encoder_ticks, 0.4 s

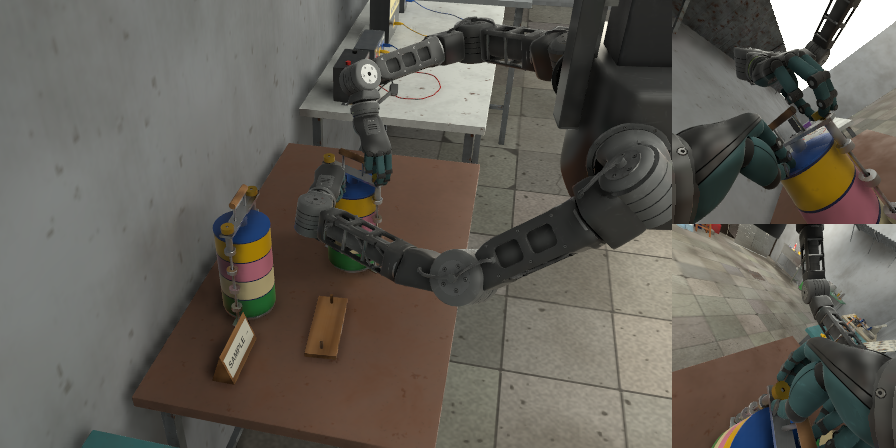R joints 68 59 -74 105 113 -75 -70, 449 -194 276, 1 0 -100, -33 94 0, 28, tips 15 26 124, 23 69 125, 6 69 126, -10 40 66. L joints 45 -1 -46 56 108 -59 -83, 539 -189 236, -7 -68 -73, 7 73 -68, 0, tips 14 -46 120, 24 -49 125, 6 -53 127, -10 -41 63. Torso joints 408. Base. Camera 430 1193 1125, 7 -81 -58, -100 -8 -1
2826,2719,1203,3240,3330,1195,1253,28,15,26,124,23,69,125,6,69,126,-10,40,66,2560,2037,1522,2684,3278,1377,1103,0,14,-46,120,24,-49,125,6,-53,127,-10,-41,63,408,0,0,2048

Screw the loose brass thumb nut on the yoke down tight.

2823,2722,1204,3242,3336,1197,1256,7,15,30,124,23,63,125,6,61,126,-10,41,65,2554,2037,1515,2678,3270,1379,1101,0,15,-42,122,23,-45,124,5,-45,124,-10,-41,62,407,0,0,2048
